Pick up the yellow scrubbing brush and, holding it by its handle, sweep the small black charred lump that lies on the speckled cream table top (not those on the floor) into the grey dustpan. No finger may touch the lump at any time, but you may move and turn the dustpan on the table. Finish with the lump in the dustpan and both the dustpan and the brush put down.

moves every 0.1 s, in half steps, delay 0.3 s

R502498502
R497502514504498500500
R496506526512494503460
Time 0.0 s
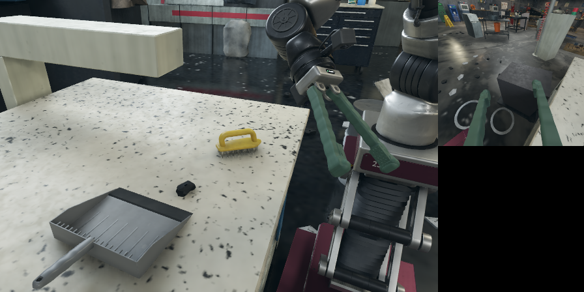C528 R551552337528552420415475454096e589459425

R497510542520490505500
R496514556526486506500
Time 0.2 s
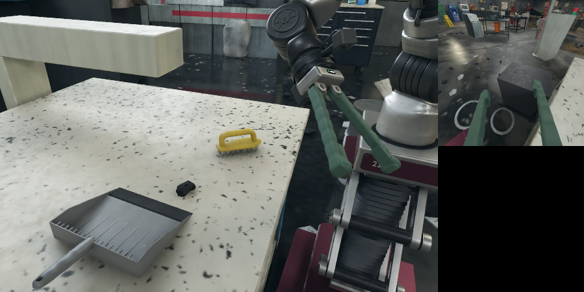C528 R551552337529552420415476454096e589459425

R493518568530482506500
R493520572532480506500
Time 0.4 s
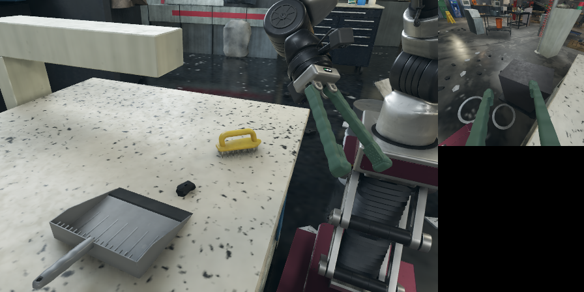C528 R550553340530557424416477450069e589459425

R493520574530480506500
R495520578530478508500
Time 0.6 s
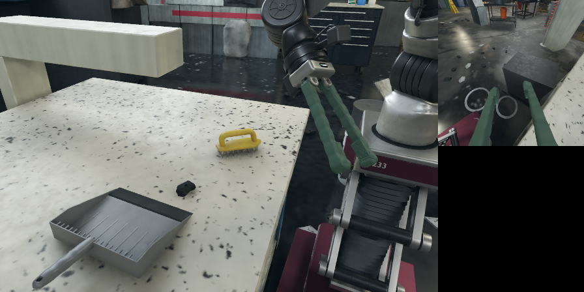C528 R549555346533565432420481443056e590458425

R494520584530476508500
R492518588530476508500
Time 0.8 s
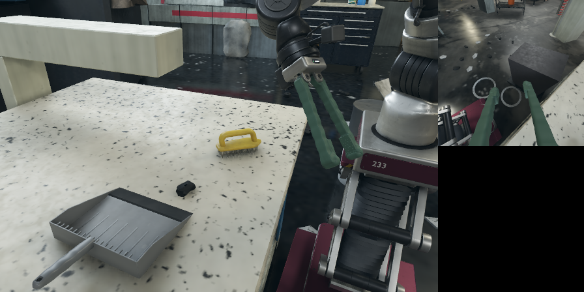C528 R548557354536573442425486436056e590458425

R492520592528474508500
R491520596525474510500
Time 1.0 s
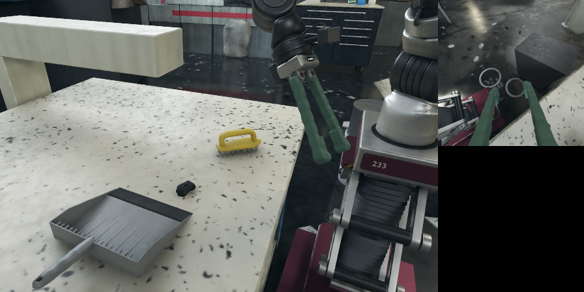C528 R547560362537580453431490428056e590458425

R491522604525474510500
R491522610523472512500
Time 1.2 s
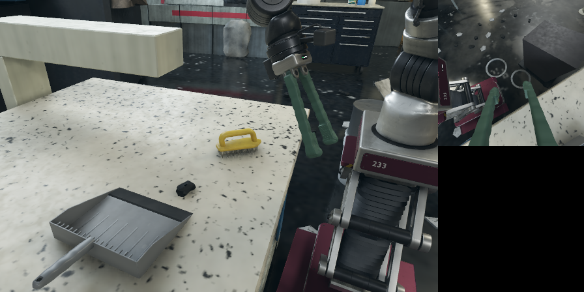C528 R546562372538586465438496422056e590458425

R488522611519472513500
R487522609517472513500
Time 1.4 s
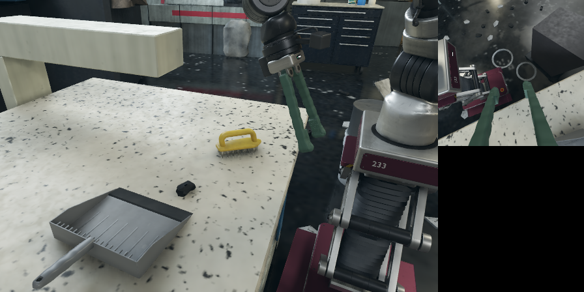C528 R545564382538590477446501416056e590458425

R488522611515472513500
R487522609511472515500
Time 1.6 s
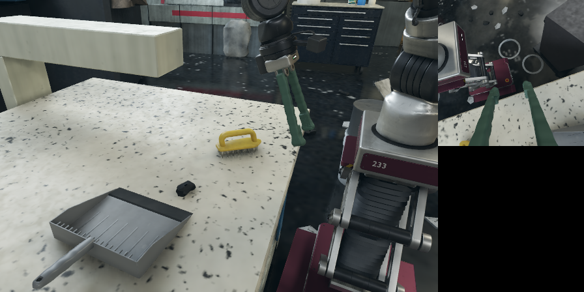C528 R544567394536593488454506411056e591458425

R486522611507474519500
R487522609505474520500
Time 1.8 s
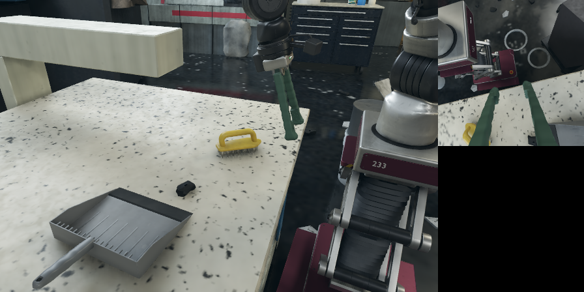C528 R542569405532595497463509407056e591457427

R487522609503474520500
R485524607500474522500
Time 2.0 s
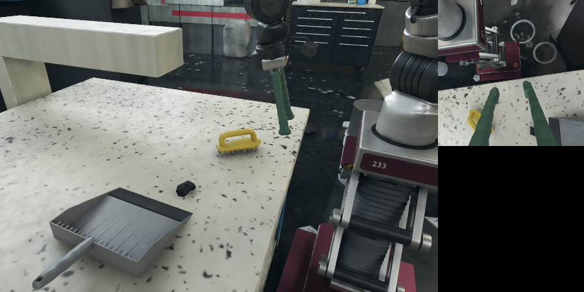C528 R540572417526596503472510404056e592456429

R485524605498474524500
R485524603496476526500
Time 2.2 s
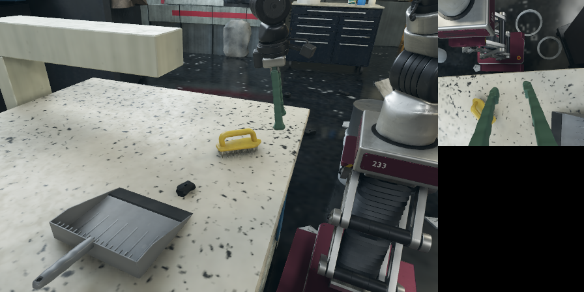C528 R539575429518598506481509402056e594455433

R483524599492476528500
R483526595490476527500
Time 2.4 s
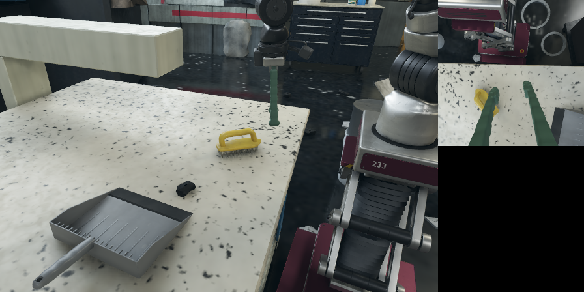C528 R537577440509599506490507401056e596454437

R484526587490478525500
R487526577490480523500
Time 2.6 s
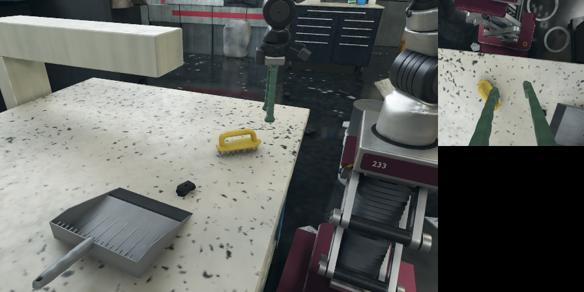C528 R535579448502600505496505400056e597453441

R485526573490482523500e480512553
R485526569490482523500e478516557
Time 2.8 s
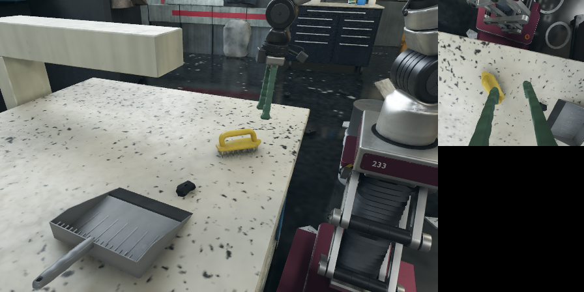C528 R533583460489599500507501400056e597453447

R486528565490482523500e478520565
R484534559488484525500e477526575
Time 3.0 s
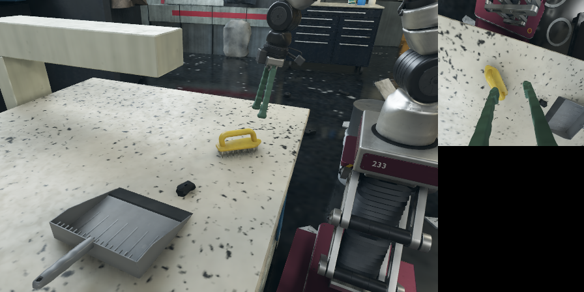C528 R531586468481598495514497401056e596453454

R480540551488484525500e478536585
R480538535491486521500e484538583
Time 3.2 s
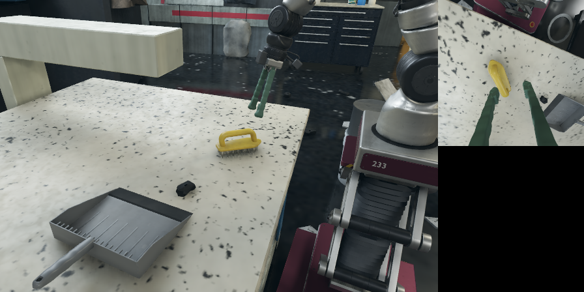C528 R529589475473596490520495402056e595455462

R483530517493490518500e492532566
R490518505495494512500
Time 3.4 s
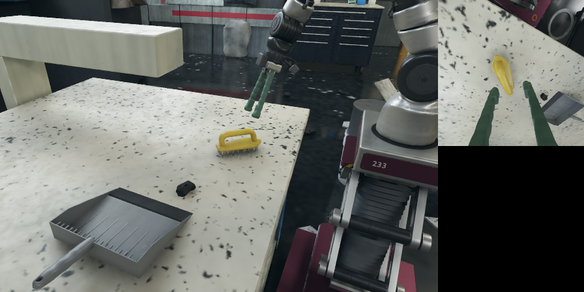C528 R527592481465592484526493404056e593458472

hold
hold
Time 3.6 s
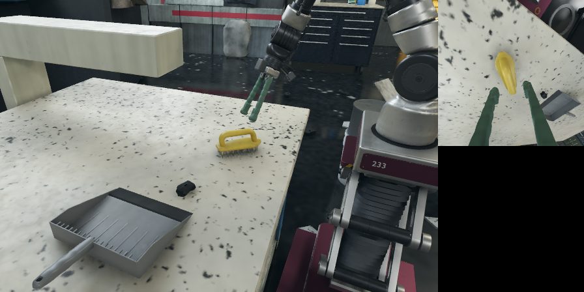C528 R525597484460589479531491405056e592462482

hold
hold
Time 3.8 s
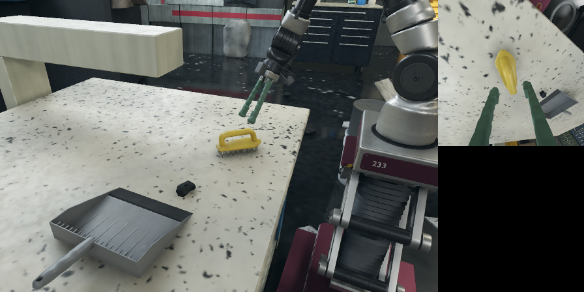C528 R524598484458588477533491406056e592465488

hold
hold
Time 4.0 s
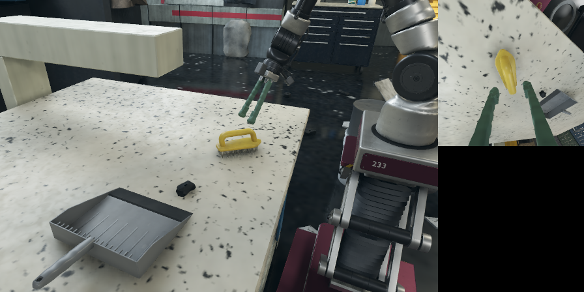C528 R524598483457587477534491406056e592465489

R500498504
hold
R500500504
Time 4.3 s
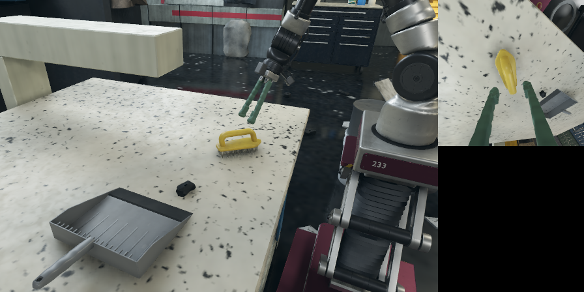C528 R524598484457587477534491406056e592465489

hold
hold
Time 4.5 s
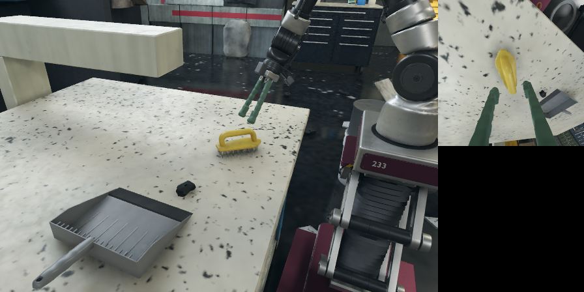C528 R524598484457587477533491406056e592465489

R490518497
R481540491
R475550488500502500500
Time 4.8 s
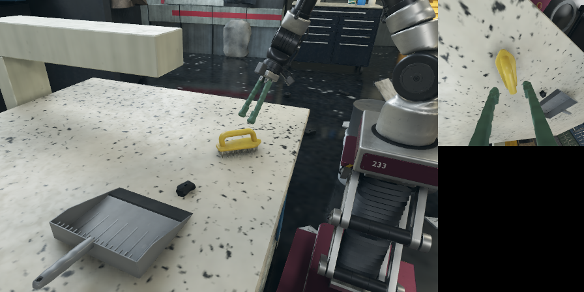C528 R524598484457587477534491406056e592465489

R473548490
R476540492
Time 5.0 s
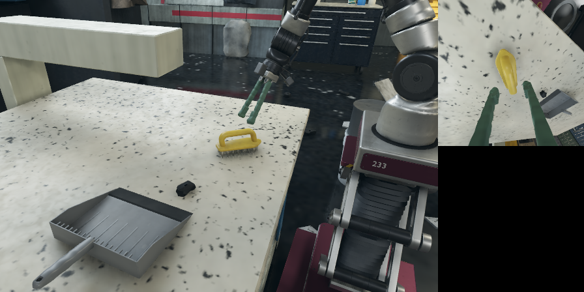C528 R523600483457587477533491406056e591466490

R480530497e465530510
R488514501e470514492
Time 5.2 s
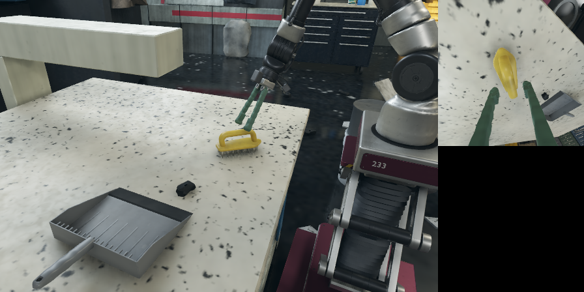C528 R520606482457587477533491406056e588471495

hold
hold
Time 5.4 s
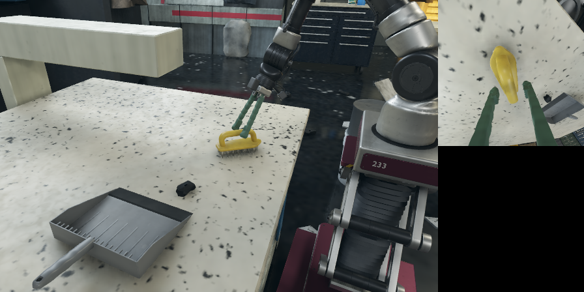C528 R518610480457587477533491406056e585475499

R498494506500500500460
R496496506500500500460
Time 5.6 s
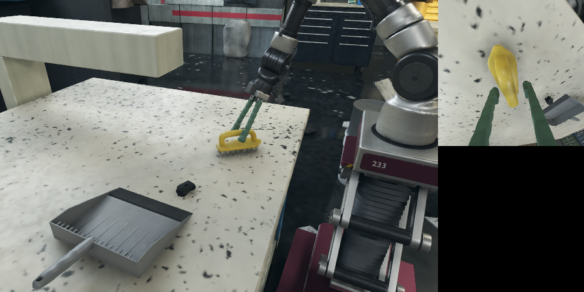C528 R517613479457587477533491406056e583477500

R496496506500500500460
R498494506498500500473
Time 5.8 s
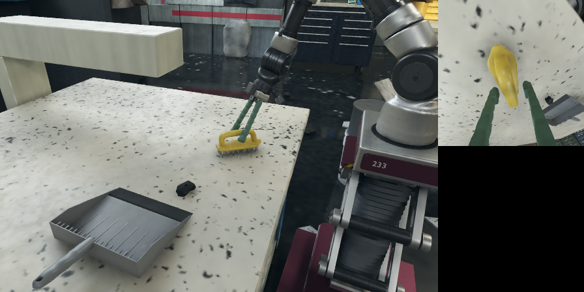C528 R517613480457587477533491406056e583477500

hold
hold
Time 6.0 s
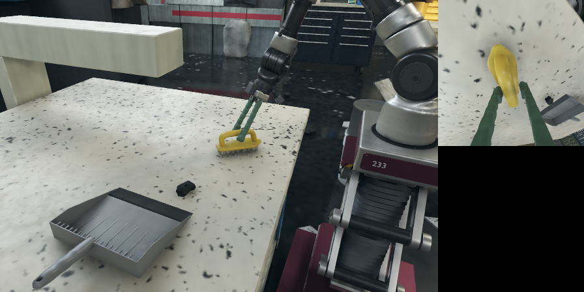C528 R516613479457587477533491406027e583477500

hold
R498496506
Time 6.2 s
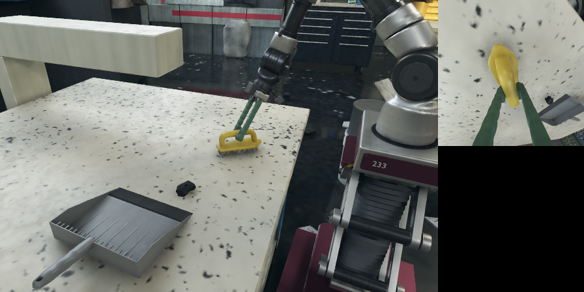C528 R516613479457587477533491406022e583477500

hold
hold
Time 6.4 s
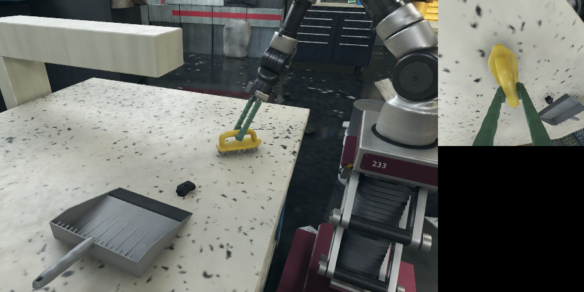C528 R516613480457587477533491406022e583477500

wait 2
R496480504500506500500
R494464500500512500500
R487464489500520500500
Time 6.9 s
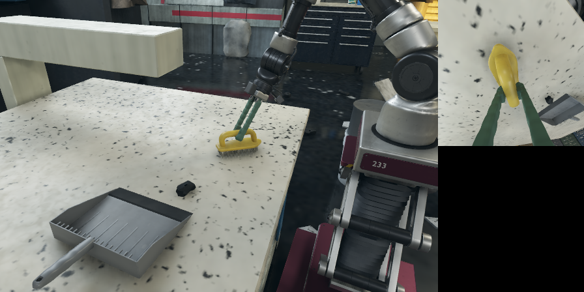C528 R516613480457587477533491406022e583478501

R479472479500528500500
R472478472500534498500
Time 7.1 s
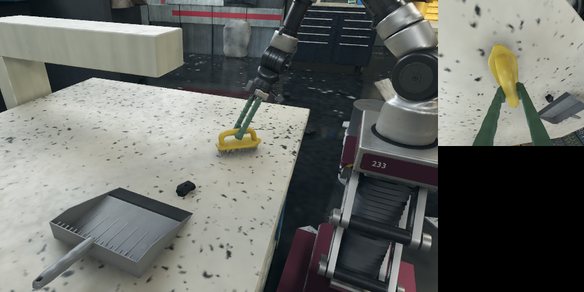C528 R516611479456587478530491405022e584477500

R468480468500536498500
R466484466500538500500
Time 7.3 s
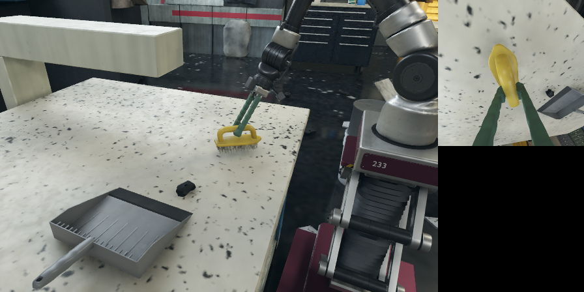C528 R515608477455587482522491403022e584473496

R466488468502538500500
R466492466502538500500
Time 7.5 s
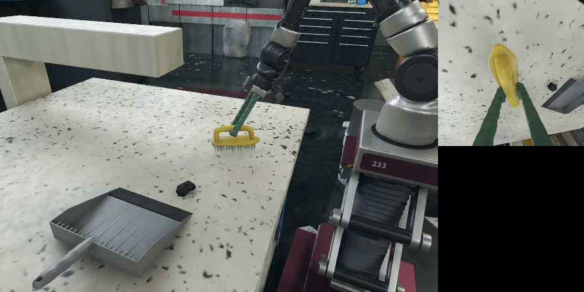C528 R511606473453587488509491401022e581470486

R466492464502538500500e460506345
R466494466500538500500e467514343
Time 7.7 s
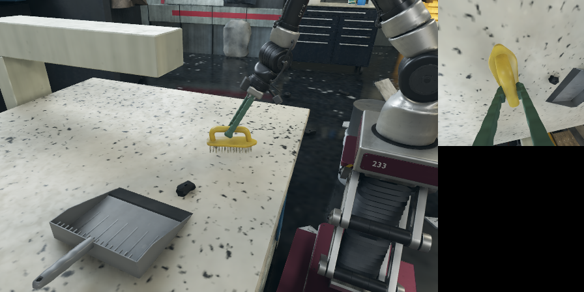C528 R508605469452587494495490401022e576468474

R466498466500538500500
R466500464502538500500
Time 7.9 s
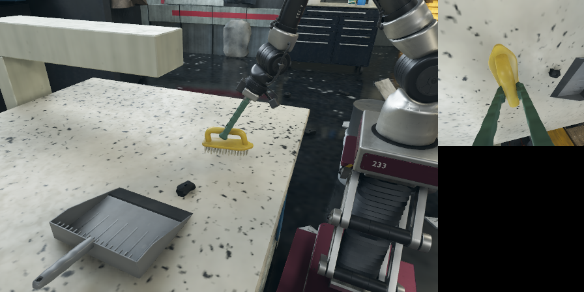C528 R504604465451587501481491402022e573467462

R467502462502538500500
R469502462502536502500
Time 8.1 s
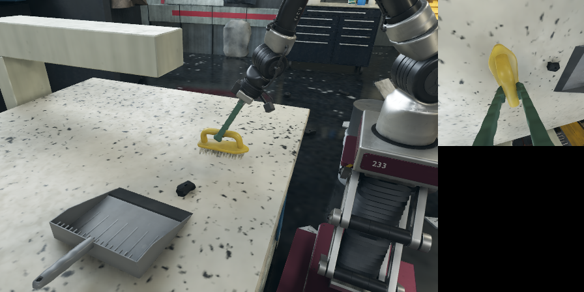C528 R501604461452588508467490406022e570468449

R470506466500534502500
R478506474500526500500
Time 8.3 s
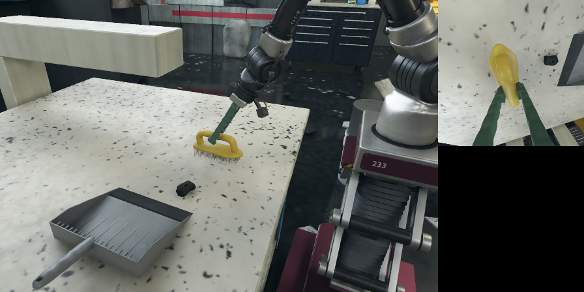C528 R497604457454588515454491412022e568470438

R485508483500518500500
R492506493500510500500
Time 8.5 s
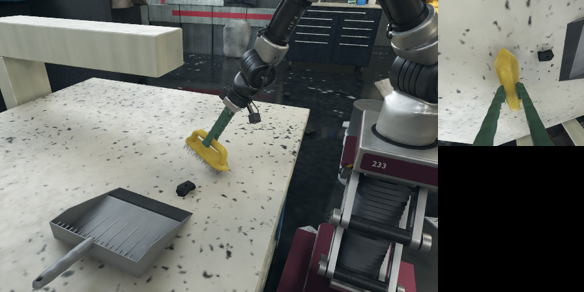C528 R493605452456587521442491419023e568473427

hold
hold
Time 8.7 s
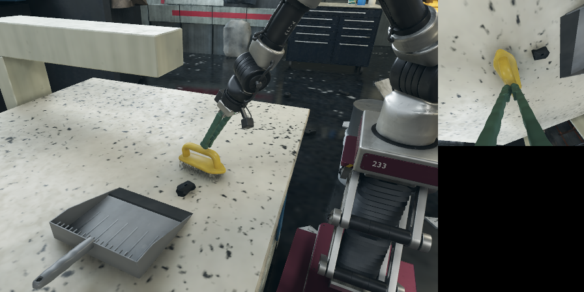C528 R491605449458587525435491424000e567475420

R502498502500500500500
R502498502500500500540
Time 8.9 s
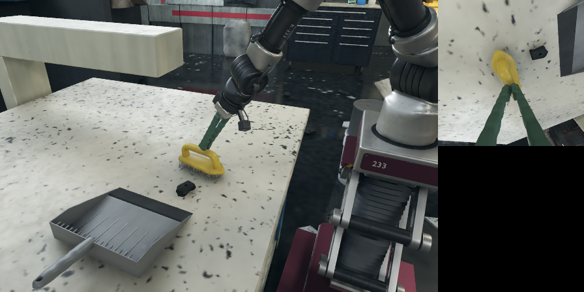C528 R490606449459587526433491426000e566477418

R500500502500500500540
R500500504500500500540
R502500504500500500535
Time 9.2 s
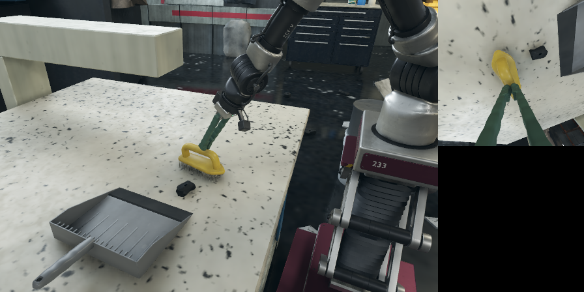C528 R490606449459587526433491426000e566477417

hold
hold
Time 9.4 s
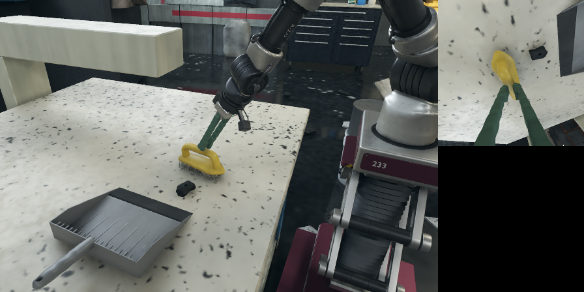C528 R490606448459587526433491426021e566477417

R498502504500498500500
R493508508502494498500
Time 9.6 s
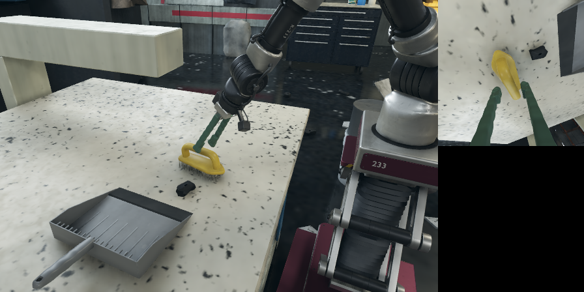C528 R490606449459587527433491426055e566477417

R489518509504488496500
R485524513506484494500
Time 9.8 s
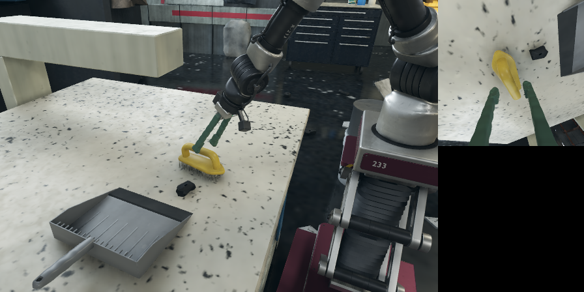C528 R491606449459587527433491426056e566477417

R483526513508482495500
R487520511506486496500
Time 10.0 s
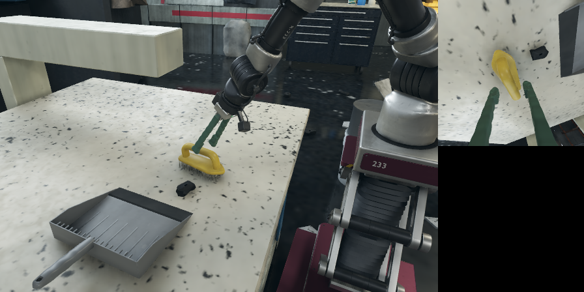C528 R490607449459587526434492425056e565478418

R493512508504490498500
R498504506
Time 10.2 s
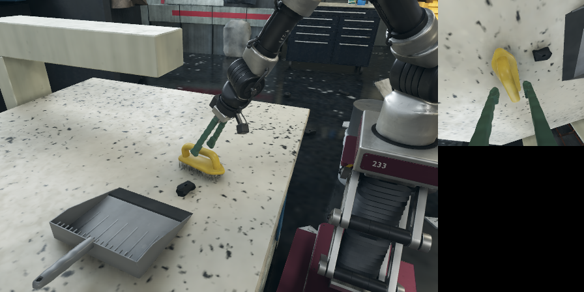C528 R488609450459588526439495421056e563480419

hold
hold
